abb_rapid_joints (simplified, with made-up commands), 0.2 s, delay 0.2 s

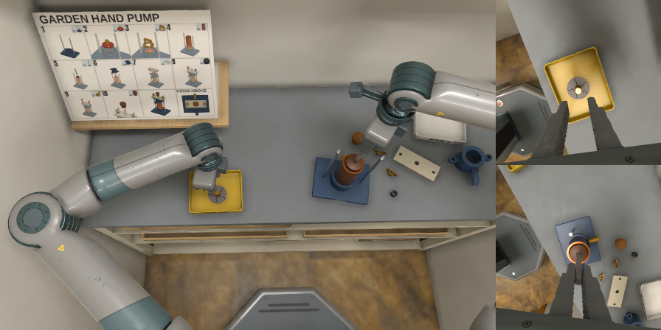R joints 121 31 -106 104 -64 86 13, 562 -130 1086, 0 -1 -100, 82 -57 0, 11. L joints 97 51 -95 118 94 -88 -33, 530 253 936, 0 0 -100, 98 -18 0, 32. Torso joints 653. Base. Camera 208 165 1916, 35 -1 -94, -2 -100 0
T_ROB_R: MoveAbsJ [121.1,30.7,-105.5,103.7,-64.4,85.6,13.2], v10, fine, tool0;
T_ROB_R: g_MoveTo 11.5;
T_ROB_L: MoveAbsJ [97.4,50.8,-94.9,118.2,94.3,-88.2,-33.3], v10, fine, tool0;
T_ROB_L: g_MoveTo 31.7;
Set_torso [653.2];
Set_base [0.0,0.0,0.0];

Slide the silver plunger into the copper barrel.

T_ROB_R: MoveAbsJ [118.1,31.2,-106.8,106.0,-67.7,82.4,14.7], v150, fine, tool0;
T_ROB_R: g_MoveTo 0.0;
